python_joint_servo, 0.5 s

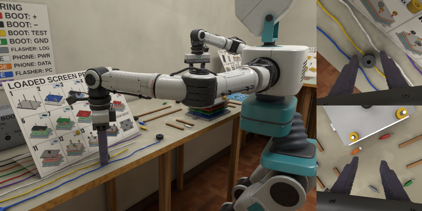R joints 103 26 -82 97 104 -102 -64, 431 -87 130, -1 0 -100, 69 72 -1, 47. L joints 94 81 -91 72 -90 92 38, 412 612 14, 0 0 -100, 74 -68 0, 47. Torso joints 282. Base. Camera -136 1072 390, 56 -78 -28, -82 -58 -1
right.servo_j([1.796, 0.458, -1.435, 1.687, 1.816, -1.780, -1.109])
right.gripper.move(0.047)
left.servo_j([1.635, 1.413, -1.594, 1.255, -1.575, 1.609, 0.669])
left.gripper.move(0.047)
torso.move(0.282)
base.move(0.000, 0.000, 0.000)

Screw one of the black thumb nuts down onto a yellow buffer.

right.servo_j([1.688, 0.333, -1.515, 1.215, 1.644, -1.696, -1.707])
left.servo_j([1.635, 1.413, -1.594, 1.256, -1.575, 1.608, 0.669])
left.gripper.move(0.023)
